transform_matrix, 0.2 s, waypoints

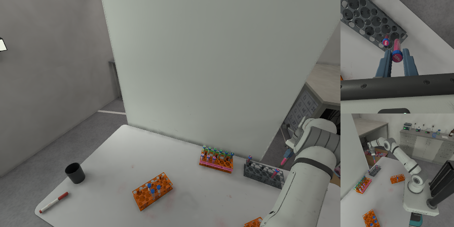R 661 -397 206, 1 0 -100, 50 -86 1, 19. Base. Camera 10 165 873, 81 14 -57, 18 -98 0
matrix: 0.864 0.503 0.008 0.661 0.503 -0.864 -0.004 -0.397 0.005 0.007 -1.000 0.206; gripper: 0.019
base: 0.000 0.000 0.000

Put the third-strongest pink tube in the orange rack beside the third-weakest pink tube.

matrix: 0.861 0.509 0.007 0.660 0.509 -0.861 -0.004 -0.342 0.004 0.007 -1.000 0.223; gripper: 0.014
